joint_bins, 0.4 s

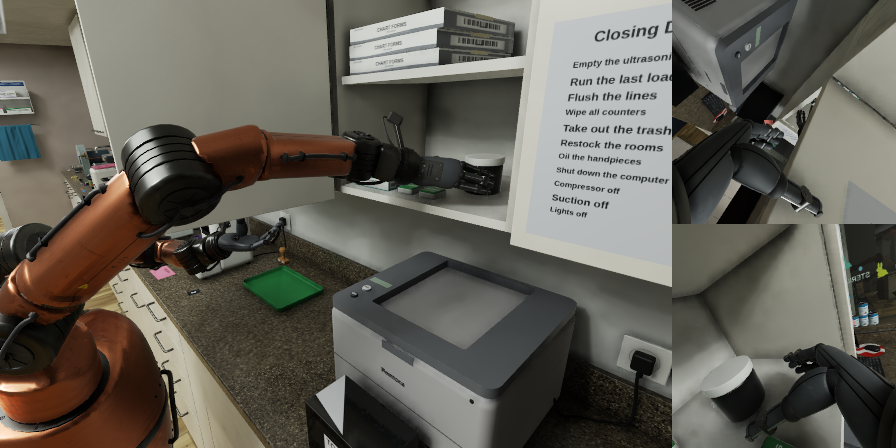R joints 32 35 34 69 68 -37 -21, 704 -447 570, 93 7 -35, 8 -100 0, 81, tips 13 -10 103, 18 89 104, 3 90 105, -11 90 102. L joints 38 100 75 127 -38 -33 98, 435 -134 492, 24 -43 87, -49 72 49, 81, tips 13 10 103, 17 -89 104, 3 -90 105, -10 -90 102. Torso joints 362. Camera 92 -804 717, 60 73 -33, 76 -65 -4

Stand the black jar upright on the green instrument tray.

117 144 128 97 139 129 105 255 128 128 128 128 128 128 128 128 128 128 128 128 128 128 128 128 128 128 128 255 128 128 128 128 128 128 128 128 128 128 128 128 128
